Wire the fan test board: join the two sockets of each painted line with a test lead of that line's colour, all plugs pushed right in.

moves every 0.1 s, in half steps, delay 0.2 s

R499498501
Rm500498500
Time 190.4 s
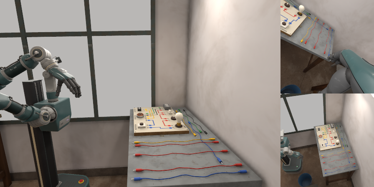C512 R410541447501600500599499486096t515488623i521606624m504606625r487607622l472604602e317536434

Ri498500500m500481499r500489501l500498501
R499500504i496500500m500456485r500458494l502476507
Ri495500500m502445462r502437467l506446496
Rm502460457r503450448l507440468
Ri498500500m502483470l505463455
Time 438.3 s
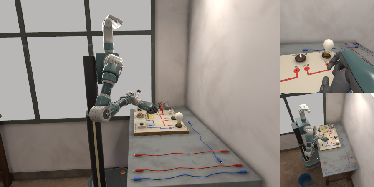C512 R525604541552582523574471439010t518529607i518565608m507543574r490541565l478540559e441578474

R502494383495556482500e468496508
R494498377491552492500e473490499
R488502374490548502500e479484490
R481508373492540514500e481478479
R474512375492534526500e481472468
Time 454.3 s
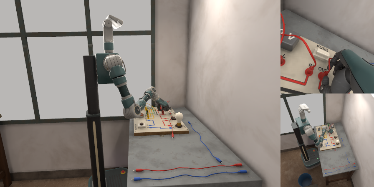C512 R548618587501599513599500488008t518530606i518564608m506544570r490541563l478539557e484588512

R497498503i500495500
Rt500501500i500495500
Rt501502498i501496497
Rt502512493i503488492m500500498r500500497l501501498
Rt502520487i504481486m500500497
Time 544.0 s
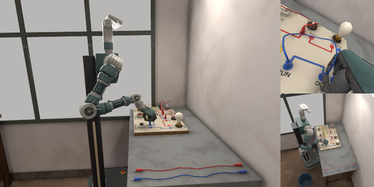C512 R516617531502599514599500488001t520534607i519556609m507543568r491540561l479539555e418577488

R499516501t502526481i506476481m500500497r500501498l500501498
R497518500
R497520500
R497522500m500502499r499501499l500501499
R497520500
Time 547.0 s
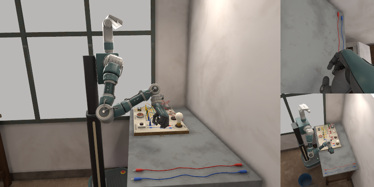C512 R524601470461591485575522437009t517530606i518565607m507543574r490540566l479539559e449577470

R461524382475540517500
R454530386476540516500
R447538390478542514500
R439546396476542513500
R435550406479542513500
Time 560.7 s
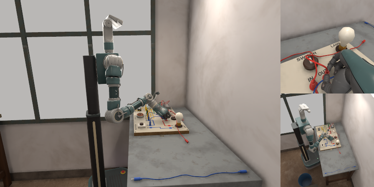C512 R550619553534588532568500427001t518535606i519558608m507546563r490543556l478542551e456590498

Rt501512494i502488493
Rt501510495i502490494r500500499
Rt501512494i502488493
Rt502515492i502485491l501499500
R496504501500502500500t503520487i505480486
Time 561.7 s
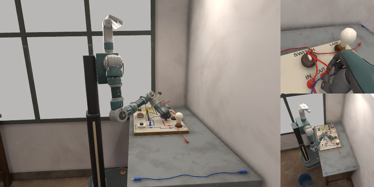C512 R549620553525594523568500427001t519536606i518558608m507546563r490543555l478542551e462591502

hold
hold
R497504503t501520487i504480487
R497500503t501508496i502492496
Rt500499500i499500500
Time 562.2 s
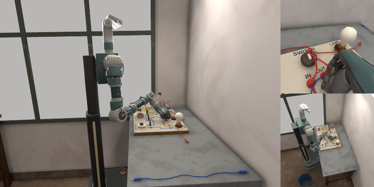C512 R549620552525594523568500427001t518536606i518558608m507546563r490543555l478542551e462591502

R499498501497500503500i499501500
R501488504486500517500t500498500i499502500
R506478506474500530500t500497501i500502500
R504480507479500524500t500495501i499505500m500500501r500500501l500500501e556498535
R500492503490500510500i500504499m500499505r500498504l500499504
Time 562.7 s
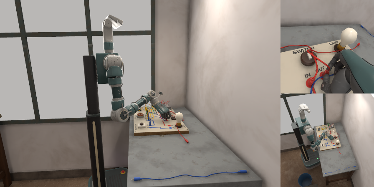C512 R549619553517597517568501427004t518534606i518561609m507546563r490543555l478542551e464591505

Rt500497499m500499506r500497505l500499503
Rt499499499m500500506r500498506l501498505
Rm500500505l500500503
Rm500499505l500500503
R500500503r500500502l500500502
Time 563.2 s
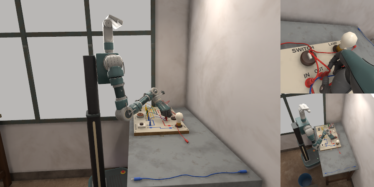C512 R549618553510599510568501427010t518530606i518565607m507545570r490540562l478540556e471591509

Rr500500502
R499500501r500500502l501500501
Rr500500502l501500501
hold
Rl500499501
Rt500505500i500495500
R497500500499500499500
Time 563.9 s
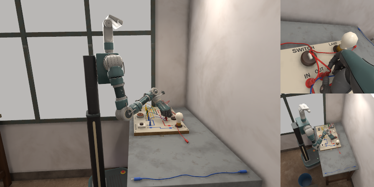C512 R549618553510599510568501427009t517530606i518565607m507544574r490540566l479540559e471591509

Ri500495500
Ri500495500
Rt500501500i500495500
Rt500501500i500495500
Rt501502498i501496498
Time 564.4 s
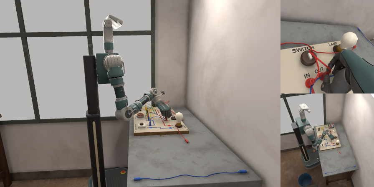C512 R549618553510599509568500427001t517535606i518558608m507544574r490540566l479539560e471591509

Rt502513492i503489492m500500498r500500498l500501498
R499500501t503521486i504482486m500500497r500500497l501500497
Rt503523484i503480484m500500497r500500497l501501497
Rt503525484i500478484m500500497r500500497l501501497
Rt504525483i504478484m500500497r500500497
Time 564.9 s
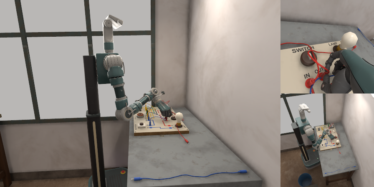C512 R549618553510599509568500427001t518534606i521556608m507544571r490540564l479539557e471591509

Rm500500497r500500497l500500498
R497502500500498500500m500500497r500500497l500500498
R497506500
R497510500m500500497r500501498l500501498
R497514500
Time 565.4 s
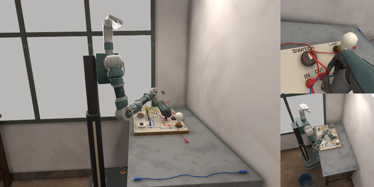C512 R549618553510599510568500427001t518534607i519556608m507544567r491540559l479540554e471591509

R497516500
R497518500m500501498r499501498l500501498
R496522499
R496524499
R496526499r500502499
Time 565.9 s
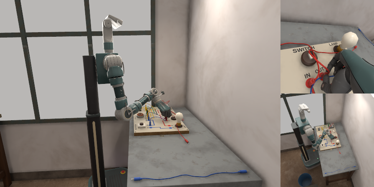C512 R549618553511599510569500427001t518534607i519556608m507544563r490541557l478542551e471591509

hold
hold
R496524501
R496526501
hold
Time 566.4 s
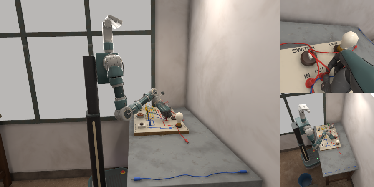C512 R550619552511599510568500427001t518534606i519557608m507545563r490543555l478542550e471591508

hold
hold
R496512501t501513493i502487493
R499502501t500500501i500499500
R500500503t500499500i499501500
R499500504t500498500i497502500
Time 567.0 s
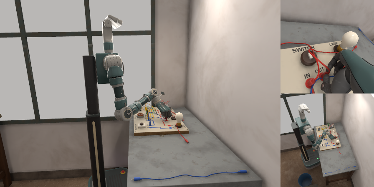C512 R549619552511599510568500427001t518535606i520557608m507545563r490543555l478542550e471591508

R494496500t501497500i499503500
R489486495t500496500i499503500
R484472488500498500500t500496500i499506500m500499504r500498504l500498503
R483460480501494499500t500498500m500499506r500499503l500499503
R487446473503484497500m499500507r500498506l501498506e501492456
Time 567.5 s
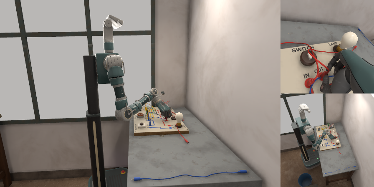C512 R549618552510599510569500427006t518531606i518559608m507545563r490543555l478542550e470591508

R492434468501474496500m499500506l501499503e509486439
R504426453499460496500m500500505l500500502
R515426439494450497500r500500502l500500502
R526432422486448500500m500500502r500500502
R531442408479450505500r500500502
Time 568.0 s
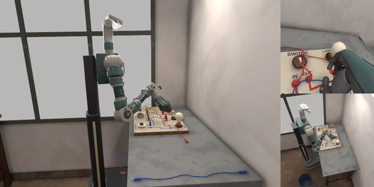C512 R547603544510599512581499441010t518529606i518565608m506544572r490540562l479540556e471588495

R535460398469458509500r500500502l500500502e532430395
R538480392462468510500r500500502e528426405
R539502390458476509500
R538520392456480508500
R537540396455482506500
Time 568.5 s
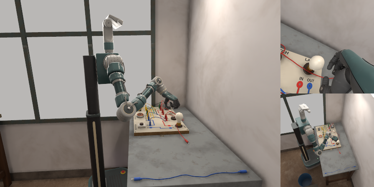C512 R556590518502600493598496479010t518529606i518565608m506544574r490540565l478540559e479572469

R535558403455480504500
R530580415456476502500
R524590426460474501500
R519592443467474499500
R515584459476474499500
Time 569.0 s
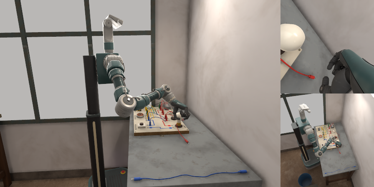C512 R566602490502589455600498500010t518529606i518565608m506544574r490540566l478540559e479560456

R508566474483478500500
R503544486489484500500
R500522497
hold
hold
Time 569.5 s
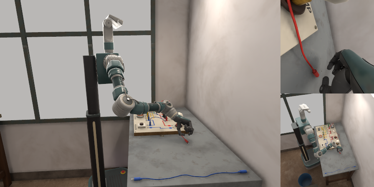C512 R570620479511579439598501519010t518529606i518565608m506544574r490540566l478540559e477560455

hold
hold
hold
R497498500
R496496501
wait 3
R497508500501494499500e500490492
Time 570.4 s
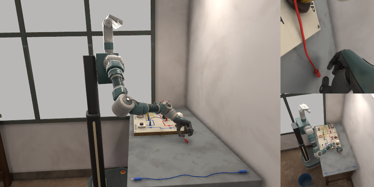C512 R570621478513578439598501521010t518529606i518565608m506544574r490540566l478540559e476560455

R496518499501490499500
R496526496501488499500
R494530497503490500500
R496528499
R499524501500498500500
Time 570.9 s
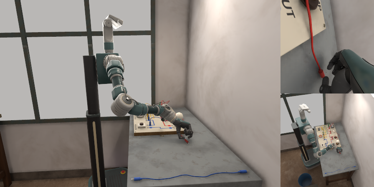C512 R570626478517579441596500528010t518529606i518565608m506544574r490540566l478540559e476559454

R500518503
R499512501
hold
R496506501t500500501
hold
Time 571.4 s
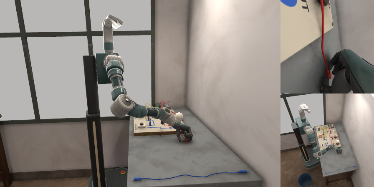C512 R570630478518579441596500529009t518529606i518564607m506544574r490540566l478540559e475560455

hold
R497504500t500504501i500496501
R497500500
Rt500504500i500495500
Ri501494500
Rt500502500
Ri501495500
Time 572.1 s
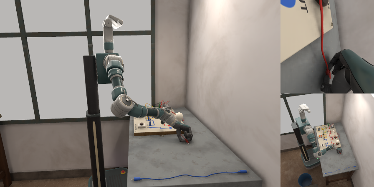C512 R570630478518579441596500529004t517534606i518562608m506544574r490540566l478540559e475560455

Rt500498500i500499499
Rt501501498i501496497m500500499r500500499l501500499
Rt501506496i501493496m500500497r500500497l501500497
Rt501508496i501492496
Rm500500497r500500497l501500497
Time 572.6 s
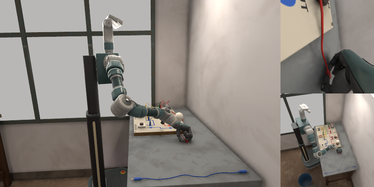C512 R570630478518579441596500529002t517534606i519558607m506544573r490540565l479540559e475560455

Rt501510495i502490495m500500497r500500497l500500498
R497494503t502517491i503484491m500500497l500500498
R496486501t503519489i504481489m500500497r500500497l500500498
R496470501503504500500i503482489m500500497l500501498
R497456503507508501500t502515492i502486492m500500497r500501497l500501498
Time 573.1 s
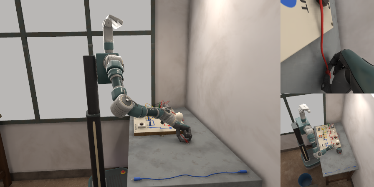C512 R570630478518579441596500529001t518535606i519558608m506544568r490540561l479540555e475560455

R496442507517516503500t501510495i501490495m500500497r500501497l500501498
R494430509527526504500i501491495m500500497l500501498
R492422514537536502500m500501498r499501498e507476484
R490418521541544501500t501511494i502490494l500501499e506484491
R485418530542550499500r499502499
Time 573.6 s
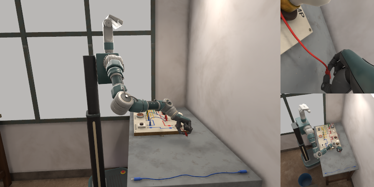C512 R569616479508587452599498514001t518535606i519557608m506544563r490541557l478541551e476555451

R484418537542552497500t502513493i502488493
R478424546541552489500t502515491i503486491
R475430554538554481500t502517490i503484490
R470442563535552475500t503519488i504482488
R470454571532550470500t503521486i504481486
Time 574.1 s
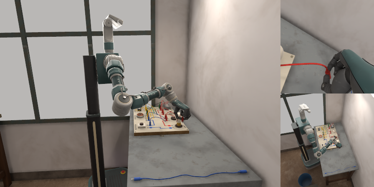C512 R565596490500599488595496468001t517535606i519557608m506545563r490543555l478542551e476557453

R467472577532548464500e477568564
R466490581531546460500e464570571
R466512581532544458500e443568579
R467532580535540458500t503519488i504482488e425562583
R470556571538536458500t502515491i503486491m500501499e409548576
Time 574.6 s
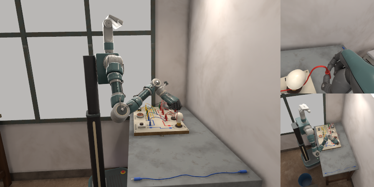C512 R558588510531594511568486428001t517535606i518557608m506545563r490543555l478542551e470575468

R474572561540532461500t501511494i502490494r500501499e405534567
R482580547536522468500t501510494r500501500e414518551
R486582534531514477500e434506534
R492570520521508484500t501511494m500500501e458500518
R496554510511504491500t502510494
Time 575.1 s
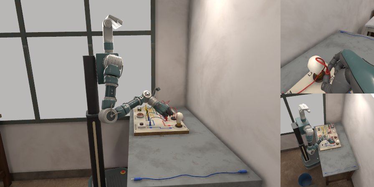C512 R553604527564573526542495410002t517535606i518557608m506546562r490544555l478542551e448586487

R499534504506502497500i502491495
R499518501
Rt501510495
R499502501
hold
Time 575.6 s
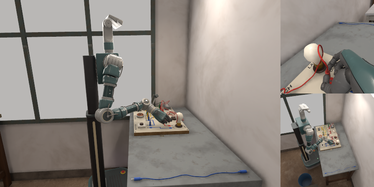C512 R552615529568567530539500408002t518534606i519557608m506546563r490544556l478542551e442586491

R499500501
R499500501
R499506499496500507500t501508496i501493496
R499514499492500514500t501507496
R500512500493500513500i500494497
R501508501t500506497i500495497
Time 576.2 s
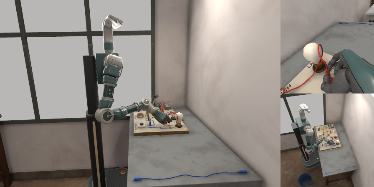C512 R552616529567568529540500408002t518534606i519557608m506546563r490544556l478542551e442586491

R501506499
R501506499
R501506499
R501506501i501495498
R500506500t501505498
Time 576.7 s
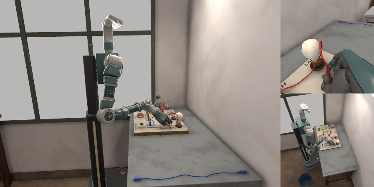C512 R553618528563573527540500408002t518534606i518557608m506546563r490544556l478542551e444587492

R500506500
Rt500506497i501494497
Rt500508496
Rt500509496i502493496
Rt500510495i502492495
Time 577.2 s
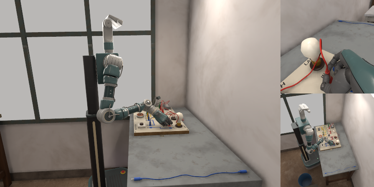C512 R553620528563573527540500408002t519534606i518557608m506546563r490544556l478542551e444587492

R499502501499500501500t500512494i502490494
R499502501495502511500i501490495e518504501
R499502501489502526500
R500502503485500533500
R499502504485498536500
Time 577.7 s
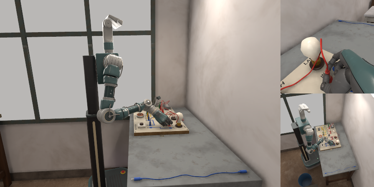C512 R553620528561575526539500408002t519534606i519557608m506546563r490544556l478542551e446587492

R496502504485500536500
R497500503486500534500
R499498504490500521500t500510495i501491495
Rt500507496i501494496
R497500503499500501500t500505497i501496497
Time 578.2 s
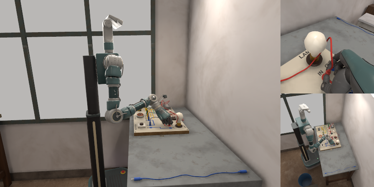C512 R552621527535592515539500408002t518534606i519557608m506546563r490544556l478542551e457590498

hold
Ri501494497r500499500
R497502500500498500500t501509496i502491496m500499501r500499501l501499501
R496506501t501511494i502489494e500496489
R496510501t501512494i502488494
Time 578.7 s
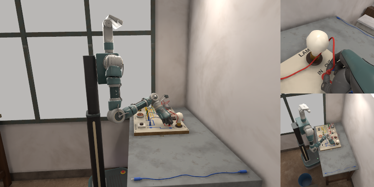C512 R552621528532594513539500408002t518535606i518558608m506546563r490543556l478542551e459590499

R497512503t502515492i503486492m500500499r500501499
R497512503t502517491i504483490l500501499
R496514501t502519489i504481488
Rt502521487i505479485
Rt502523485i505477483
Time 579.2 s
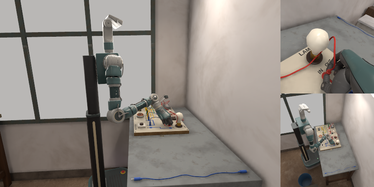C512 R551622528532594513539500408001t518535605i518558608m506545563r490543556l478541551e459590498

hold
hold
R499504501t501514493i503486492
R500500500t500501499i500498499
Rt500499500i500501500
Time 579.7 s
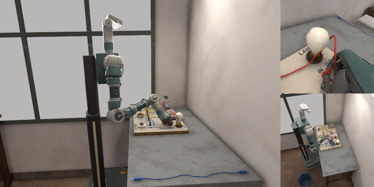C512 R551623528532594513539500408001t519535605i519558608m506545563r490543556l478542551e458590498

R499498499501500501500t500498500i500502500
R499492501496500510500t500497500i500503500
R499482501492500520500t500497500i500503500
R501478504489500526500t499495502i499505500m500499504r500499502l500499501
R500478503489500526500t499497501m500498507r500498506l501498505
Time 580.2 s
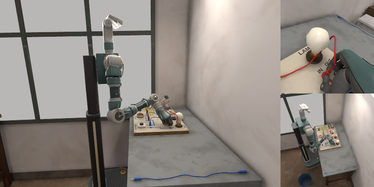C512 R551622528528595512539500408004t519533606i518560608m506545563r490543556l478542551e460590499

R500486503493500516500t499499500m500499508r500498504l500498504
Rm500500506r500497504l501498506
Rm500501504r500498504
R497498500500500500500m500500503l501500504
Rt500503500i501496499m500500502r500501504l500500502
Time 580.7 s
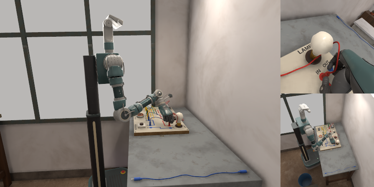C512 R551618528513599506539500408010t518529606i517565608m506543571r490541561l478540556e468590503

R497498500t500505500i501494499
R497496500
Ri500495500
Ri500496500
Rt500501500i501495500
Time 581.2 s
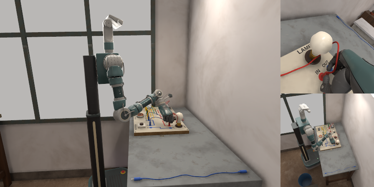C512 R551618527512599506539501408003t518533606i518560607m506543574r490540566l478539559e468590503

Rt500503500i500498500
Rt501507496i502492496m500500499r500500499l501500499
Rt502516490i503485489m500500497r500500497l501500497
Rt503523484i505479483
Rt503523484m500500497r500500497l501500497
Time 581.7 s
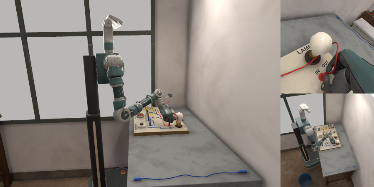C512 R551618527512599506539501408001t518534607i519557608m506543574r490540566l479539559e468590503

Rt503525483i505477483m500500497r500500497l501500497
Rm500500497r500500497
Ri505477482m500500497r500500497l500500498
hold
Rt503525482m500500497r500501497l500501498
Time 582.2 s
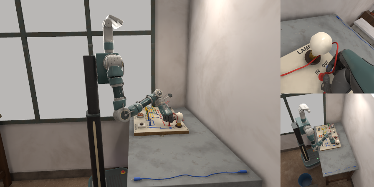C512 R551618527513599506539501408000t518535607i518557609m506543569r490540561l480539555e468590503

R496504501499498499500
R496508501m500500497
R496510501m500501498r499501498l500501499
R497514503499500501500
R497516503
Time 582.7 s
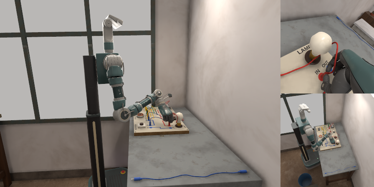C512 R551618527513599506540500408000t518535607i519557609m506543565r491541558l479540552e468590502

R494518503m500501499r500502499l500501499
R494518503
R494520503
R494520503
hold
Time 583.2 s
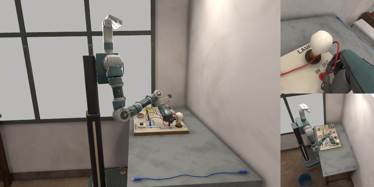C512 R551619527514599505540499408001t518535607i519557608m506545563r490543556l478542551e467590503

R494520503
hold
Rt502519488i503481488
R497508503t501507497i501493497
R499500501t500499500i500500501e504498493
R499498501t500499500i500501500
R497498500t500498500i500503500
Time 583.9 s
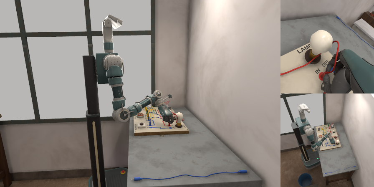C512 R550619527513599505540499408001t518535607i519557608m506545562r490543556l478542550e467590503

R490492499t500497501i500504500
R484484496t500497500i499505500m500499504r500499502l500499501
R480470495499498499500t500499500m500499506r500498506l500498505
R479460496500492497500m500500506r500499504l500498504
R482448505500480497500m500500506r500497504l500500504
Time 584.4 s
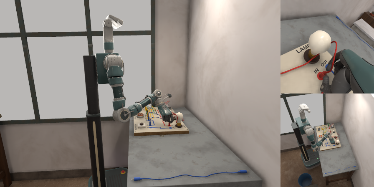C512 R549617527513599505540500408006t518532607i519561608m506545563r490543556l478542551e467590501

R485444516500468494500m500500505r500498504l501499504
R492454534497452494500m500499504l501499504e506488456
R498472548496440496500e513484452
R504498559493436502500r500500502l500500502e519484460
R505524564489436506500m500500501e522486471
